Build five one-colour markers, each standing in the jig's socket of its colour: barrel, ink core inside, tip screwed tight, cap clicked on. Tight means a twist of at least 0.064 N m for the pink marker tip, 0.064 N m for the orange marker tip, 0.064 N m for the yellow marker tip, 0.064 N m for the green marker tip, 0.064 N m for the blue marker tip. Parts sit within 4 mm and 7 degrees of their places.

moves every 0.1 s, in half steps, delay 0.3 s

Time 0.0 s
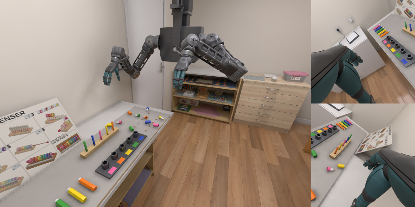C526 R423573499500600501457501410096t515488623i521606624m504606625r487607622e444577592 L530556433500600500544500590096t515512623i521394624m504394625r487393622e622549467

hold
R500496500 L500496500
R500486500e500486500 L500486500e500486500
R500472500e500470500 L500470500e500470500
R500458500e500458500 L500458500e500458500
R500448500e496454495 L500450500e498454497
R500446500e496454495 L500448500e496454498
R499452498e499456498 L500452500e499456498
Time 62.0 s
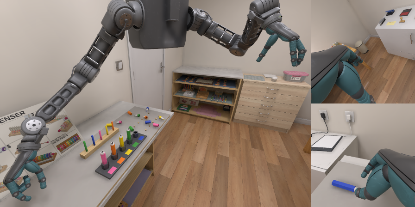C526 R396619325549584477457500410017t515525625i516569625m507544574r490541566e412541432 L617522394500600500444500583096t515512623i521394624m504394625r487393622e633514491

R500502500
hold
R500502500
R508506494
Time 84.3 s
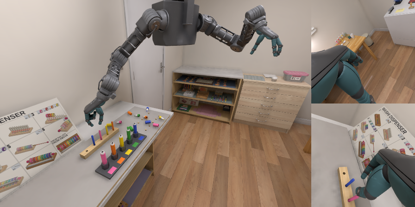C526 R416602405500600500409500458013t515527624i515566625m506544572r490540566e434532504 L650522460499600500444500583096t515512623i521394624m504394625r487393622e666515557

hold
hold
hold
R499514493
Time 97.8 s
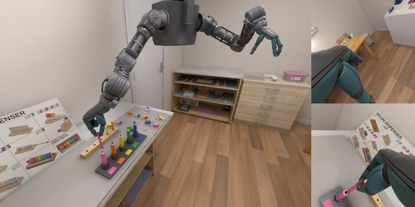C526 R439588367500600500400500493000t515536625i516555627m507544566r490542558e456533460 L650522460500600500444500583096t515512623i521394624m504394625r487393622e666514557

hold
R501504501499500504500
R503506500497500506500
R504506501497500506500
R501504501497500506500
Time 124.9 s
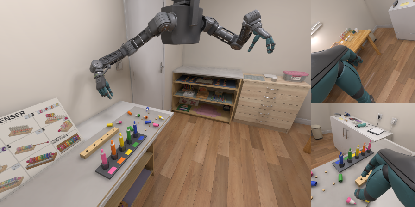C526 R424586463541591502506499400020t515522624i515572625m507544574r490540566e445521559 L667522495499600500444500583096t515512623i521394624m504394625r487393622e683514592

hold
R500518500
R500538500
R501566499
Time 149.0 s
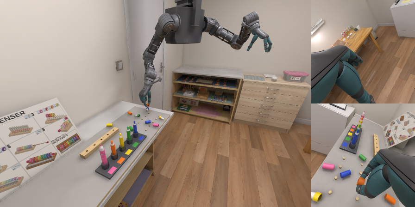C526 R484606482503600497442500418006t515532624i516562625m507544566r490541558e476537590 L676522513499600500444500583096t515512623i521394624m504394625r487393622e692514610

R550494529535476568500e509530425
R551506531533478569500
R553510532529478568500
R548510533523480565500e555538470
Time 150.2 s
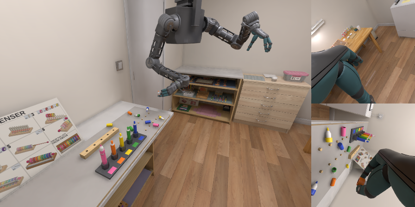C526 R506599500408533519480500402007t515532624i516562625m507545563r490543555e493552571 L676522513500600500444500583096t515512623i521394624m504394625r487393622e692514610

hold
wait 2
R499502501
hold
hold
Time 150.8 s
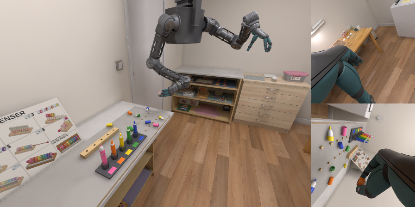C526 R507599500407531518481499402007t515532624i516562625m507545563r490543555e493552571 L676522513500600500444500583096t515512623i521394624m504394625r487393622e692514610

Rt502513496m500500499
hold
R501500499 L501500499 B501499500
B504494500
B508486500
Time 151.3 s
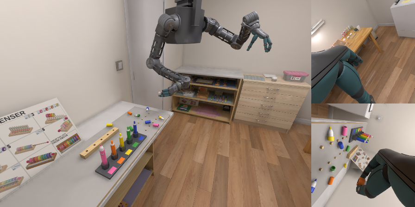C526 R507600500407531518481499402007t515532624i516562625m507545563r490543555e493552571 L676522513500600500444500583096t515512623i521394624m504394625r487393622e692514610

R499498499 B512478500
B516471500
B520465500
B524458500
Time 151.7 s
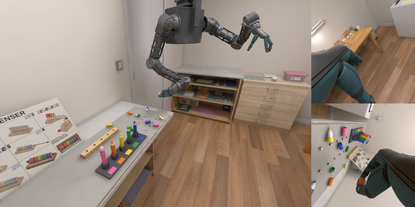C526 R505600497407531518481499402007t516532624i516563625m507545562r490543555e491552566 L674522509500600500444500583096t515512623i521394624m504394625r487393622e689514605

B527452500
B529447500
B531444501
B534441501
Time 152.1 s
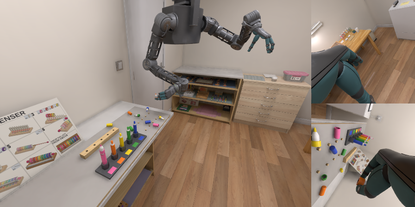C526 R498600481407531518481499402007t516532624i516563625m507545562r490543555e483552549 L667522494500600500444500583096t515512623i521394624m504394625r487393622e681514588

B535437500
B536435500
B537435500
B537435500
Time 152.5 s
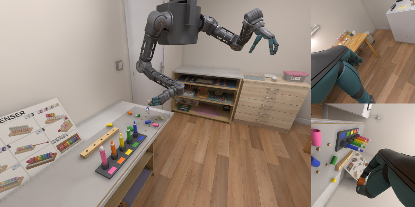C526 R486600457407531518481499402007t516532624i516563625m507545562r490543555e470552524 L655522470500600500444500583096t515512623i521394624m504394625r487393622e669514564

B535435500
B535437500
B534440501
B531443501
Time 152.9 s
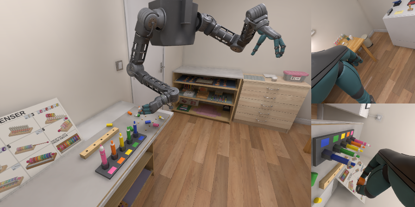C526 R472600429407531518481499402007t516532624i516563625m507545562r490543555e457552496 L641522442500600500444500583096t515512623i521394624m504394625r487393622e655514536

B529448500
B527453500
B523458500
B519464500
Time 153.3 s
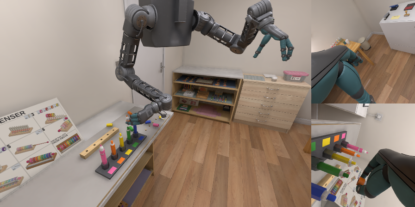C526 R459599404406530518481499402007t516532624i516563625m507545562r490543555e445552472 L629522417499600500443500582096t515512623i521394624m504394625r487393622e643514512

B516472500
B512479500
B508486500
B504493500
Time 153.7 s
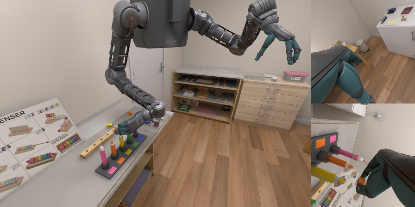C526 R451599387406531518481499402007t516532624i516563625m507545562r490543555e437552456 L620522400499600500444500583096t515512623i521394624m504394625r487393622e635514496

hold
hold
hold
hold
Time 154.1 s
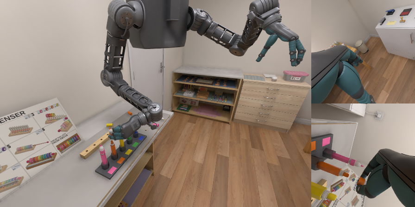C526 R449599381407531518481499402007t516532624i516563625m507545562r490543555e435552452 L618522395500600500443500582096t515512623i521394624m504394625r487393622e633514492

hold
R497510497506500497500
R494520494513498493500
R491526492517498491500
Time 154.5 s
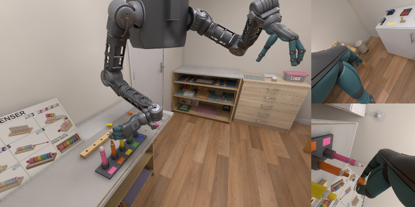C526 R449600382407531518481499402007t516532624i516563625m507545562r490543555e435552452 L618522395500600500443500582096t515512623i521394624m504394625r487393622e633514493

R491528492517498491500
R493528493511498491500
R497524497
R497520500
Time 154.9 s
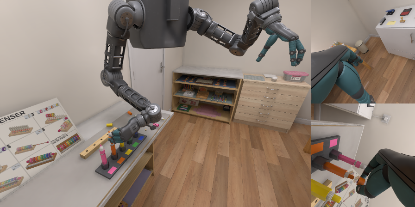C526 R447605381408533520482510402007t516532624i516563625m507545562r490543555e435552452 L618522395500600500443500582096t515512623i521394624m504394625r487393622e633514492

R499516499
R499510499
R500506500
R501502501
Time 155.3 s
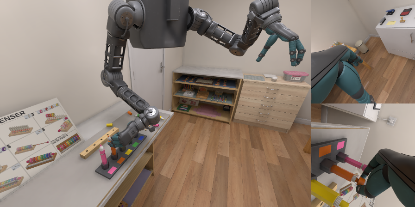C526 R447609380409535520483513402007t516532624i516563625m507545562r490543555e435552451 L618522395500600500443500582096t515512623i521394624m504394625r487393622e633514492

R504502501
R506502503500500503500
R506502503499500507500
R504504501496502513500
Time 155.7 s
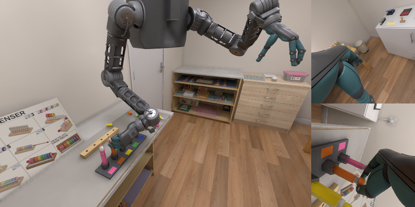C526 R447610380409535520483513402007t516532624i516563625m507545562r490543555e436552451 L618522395500600500443500582096t515512623i521394624m504394625r487393622e633514492

R504504501493502516500
R503506500493500518500
R500506500494500517500
R500504500496500510500t503512497
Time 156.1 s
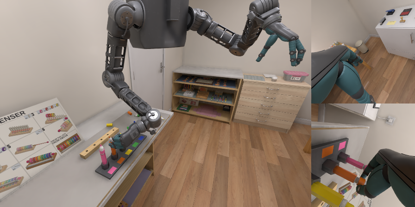C526 R448610380406528520481509402007t515532624i516563625m507545562r490543555e439554450 L618522395500600500443500582096t515512623i521394624m504394625r487393622e633514492

hold
hold
hold
R500494500
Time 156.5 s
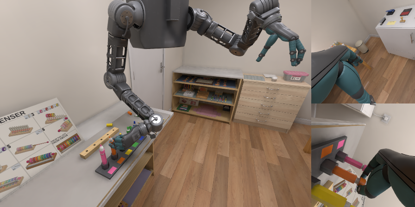C526 R448610380404521519481504402007t514532624i516562625m507545562r490543555e441554448 L618522395500600500443500583096t515512623i521394624m504394625r487393622e633514492

R500488500t505513496
hold
R497496500
Rt500512496
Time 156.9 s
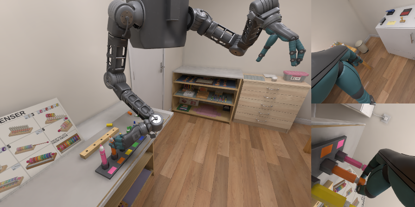C526 R448609381404522519481504402007t516532624i516562625m507545562r490543555e440554448 L618522395500600500443500582096t515512623i521394624m504394625r487393622e633514492

hold
hold
hold
R501500501
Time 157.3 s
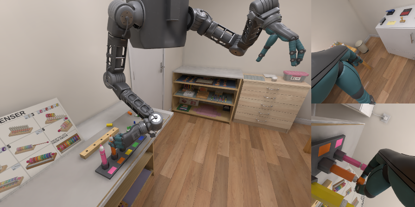C526 R448609381404522519481504402007t517532624i516562625m507545562r490543555e440554449 L618522395500600500443500582096t515512623i521394624m504394625r487393622e633514492

hold
hold
hold
R499500499506500494500
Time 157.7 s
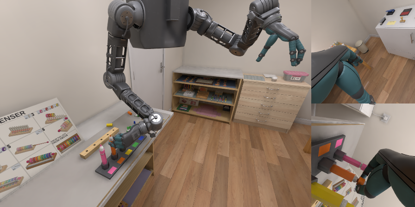C526 R448609381404522519481504402007t517532624i516562625m507545562r490543555e440554449 L618522395500600500443500582096t515512623i521394624m504394625r487393622e633514492

R496500499510500487500
R494500497513498484500
R494500497513498484500
R497502497
R499504499504500496500
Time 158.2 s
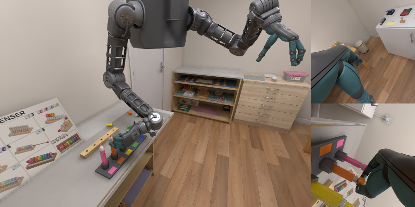C526 R447609381406526521481510402007t517532624i516562625m507545562r490543555e438553450 L618522395499600500443500583096t515512623i521394624m504394625r487393622e633514492

R504504501
R506502503500500500500
R506502503497500503500
R506502503496500507500t499512497
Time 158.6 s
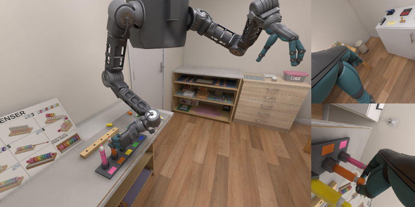C526 R447610380407530521483516403007t517532624i516562625m507545562r490543555e437553451 L618522395500600500443500582096t515512623i521394624m504394625r487393622e633514492

R506504503496500513500
R504506501494500517500
R501504499493500518500
R499504499494500517500
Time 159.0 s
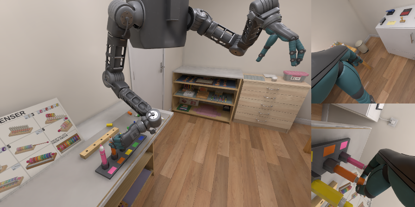C526 R448610381406528521482514402007t516532624i516562625m507545562r490543555e439554450 L618522395500600500443500582096t515512623i521394624m504394625r487393622e633514492

R499502501497500511500
hold
R500500500
hold
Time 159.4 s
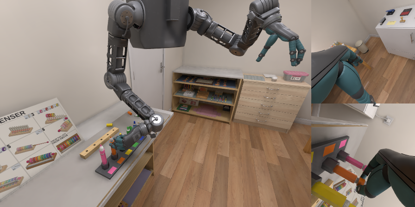C526 R448610381403517520481508402007t515532624i516562625m507545562r490543555e442555447 L618522395500600500443500582096t515512623i521394624m504394625r487393622e633514492

hold
hold
Rt502512496
Rt502507498i501492498
